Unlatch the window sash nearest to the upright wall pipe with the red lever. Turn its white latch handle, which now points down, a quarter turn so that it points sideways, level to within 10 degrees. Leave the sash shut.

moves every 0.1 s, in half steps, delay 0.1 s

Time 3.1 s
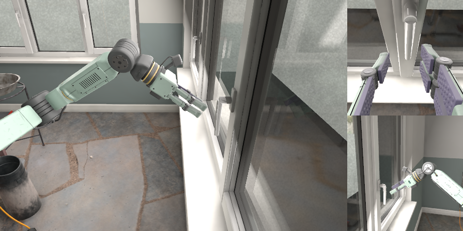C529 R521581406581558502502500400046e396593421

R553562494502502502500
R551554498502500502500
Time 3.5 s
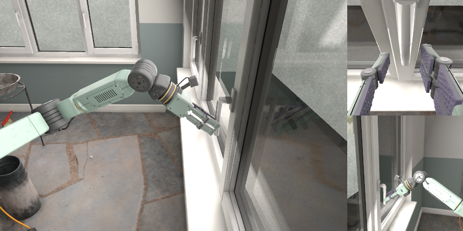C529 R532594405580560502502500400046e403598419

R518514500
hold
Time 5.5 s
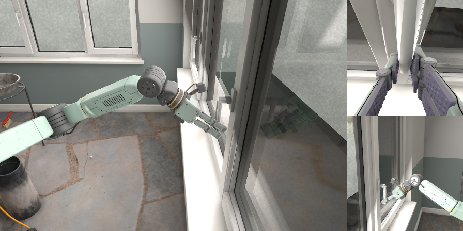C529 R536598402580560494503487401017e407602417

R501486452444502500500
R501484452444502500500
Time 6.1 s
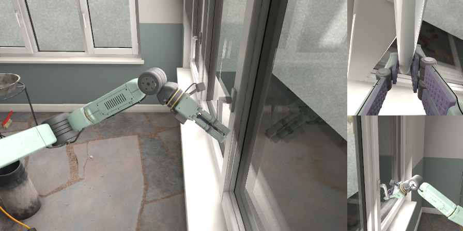C529 R536595392580551469502445416017e409609415

R502468462446502498500
R502464464444502498500
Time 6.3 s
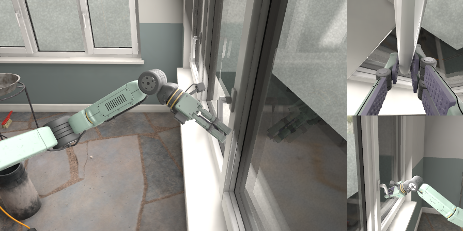C529 R536593390580546462502434425017e410612414

R502462466444502498500
R501458470444502498500
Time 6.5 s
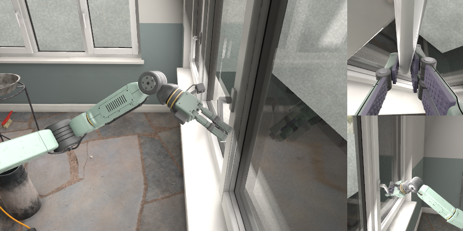C529 R536590387580540456502424436017e411615413

R503456472444502498500e517540478
R503454476444502498500
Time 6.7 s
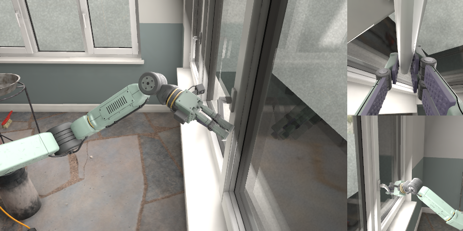C529 R536587385580532450502415448017e412618411

R502454480446502498500
R502452484446500498500
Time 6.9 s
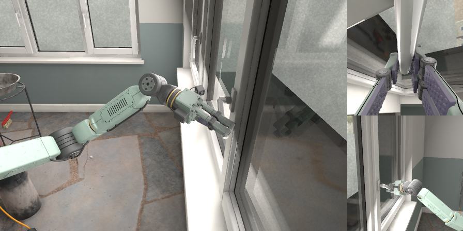C529 R536585384581527447502409458017e413619410

R502450486444500498500
R503450490444500496500
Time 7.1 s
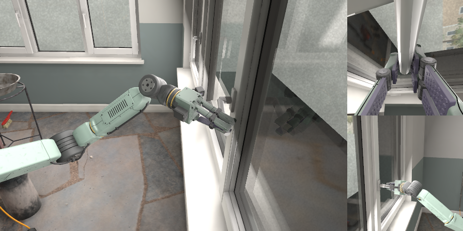C529 R536581382581517443502403475017e413623409

R503450494446500496500
R502454498452500497500
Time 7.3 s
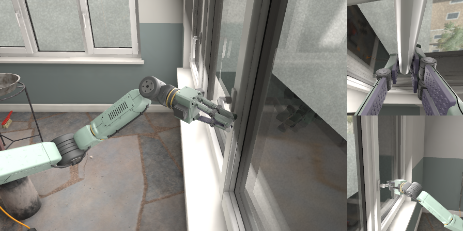C529 R536578381581508441502401489016e414625407

R502460500456500495500
R502470502470500497500
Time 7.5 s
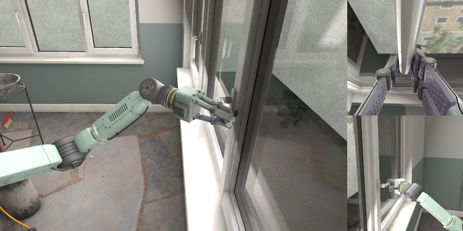C529 R536575381581501441501400500016e414627406

hold
hold
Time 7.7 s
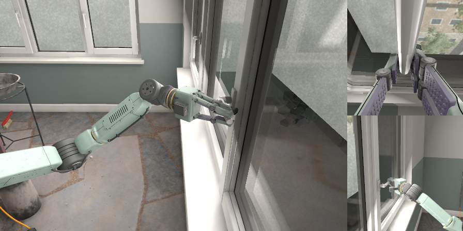C529 R536574381581499441501400503016e415628406

R502484502486500496500
hold
R502486502488500497500
R502492502492500499500
R502498500498500500523
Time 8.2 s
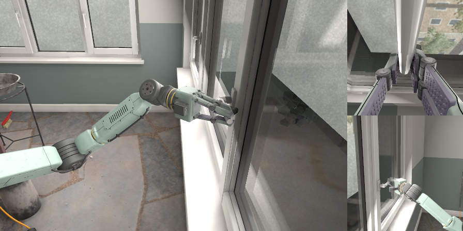C529 R536574381580499441501400503016e415628406

R502500500500500500500
hold
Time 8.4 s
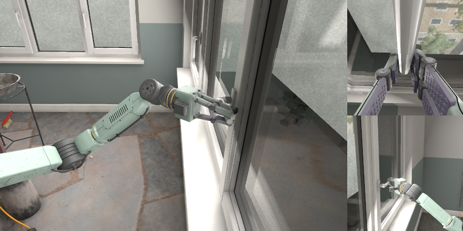C529 R537574381581500441501400502022e415627406

hold
hold
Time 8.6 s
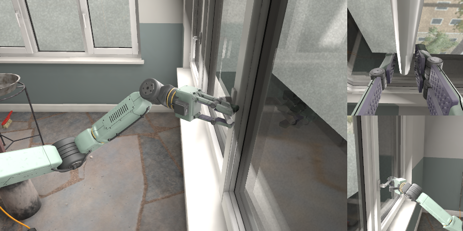C529 R537574381580500441501400502037e415627406

hold
R498500502498500500540
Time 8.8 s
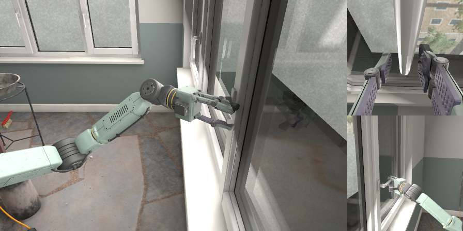C529 R537574381580499441501400503040e415627406

R483500508500500500540
R466500516500500500540
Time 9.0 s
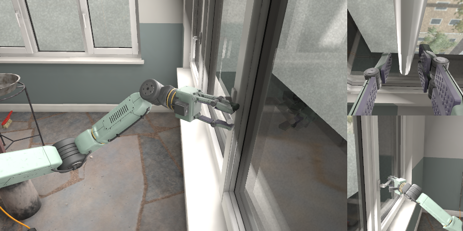C529 R537574381580499441501400503040e415628406

R440498527500500500540
R421498535500500500537
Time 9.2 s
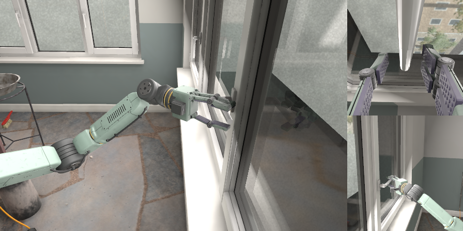C529 R532575383581499441501400503057e410630407

R409498542
R411500540
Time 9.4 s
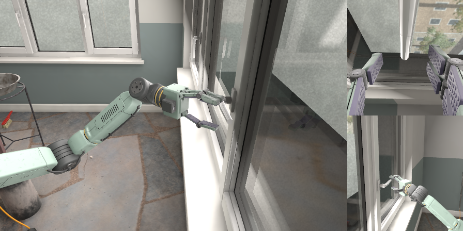C529 R523574387581499441501400503075e403633408

R428500532
R447500524
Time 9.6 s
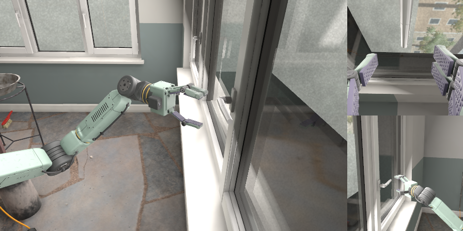C529 R515574391581499441501400503082e398635409

R471500511
hold
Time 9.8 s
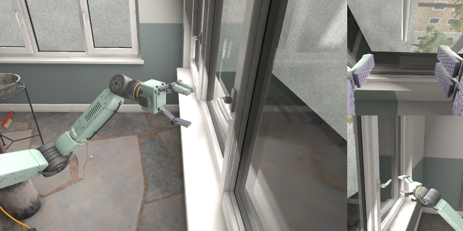C529 R510574393581499441501400503090e396635409

R500500500
hold
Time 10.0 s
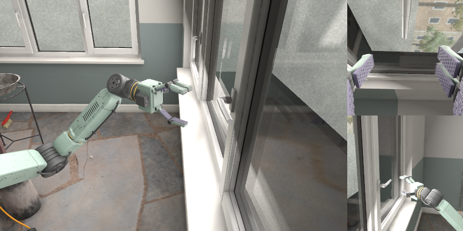C529 R509575393581499441501400503090e396635409

hold
hold
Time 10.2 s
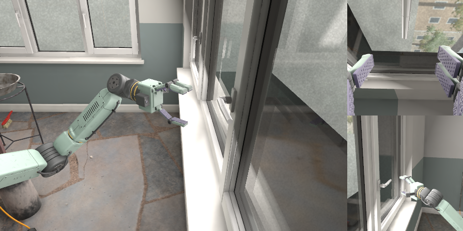C529 R509574393581499441501400503090e396635409

hold
hold
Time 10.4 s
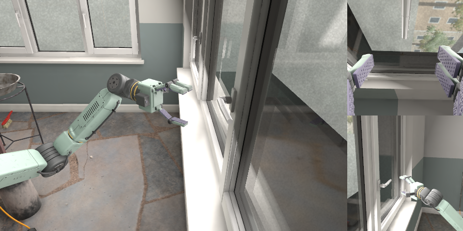C529 R509574393581499441501400503090e396635409

hold
hold
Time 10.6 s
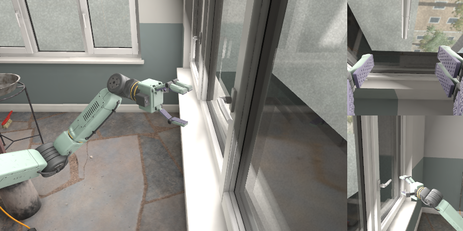C529 R509574393581499441501400503090e396635409

hold
hold
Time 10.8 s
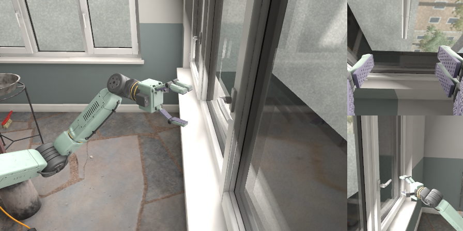C529 R509574393581499441501400503090e396635409

done
